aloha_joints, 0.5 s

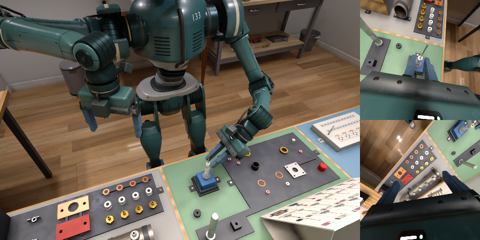R joints 130 59 -119 114 -70 89 -100, 399 -274 1142, 0 -1 -100, 50 86 -1, 110. L joints 32 22 -40 98 -110 76 -46, 443 -2 938, 1 -71 -71, -100 -1 0, 22. Torso joints 473. Base. Camera 829 -256 1539, -69 25 -68, 34 94 0
[0.555, 0.376, -0.692, 1.705, -1.926, 1.330, -0.807, 0.20, 2.267, 1.035, -2.071, 1.992, -1.229, 1.550, -1.749, 1.00, 0.473, 0.000, 0.000, 0.000]

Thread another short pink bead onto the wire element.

[0.327, 0.599, -0.591, 1.815, -1.848, 1.232, -0.944, 0.27, 2.267, 1.035, -2.071, 1.992, -1.229, 1.551, -1.749, 1.00, 0.473, 0.000, 0.000, 0.000]
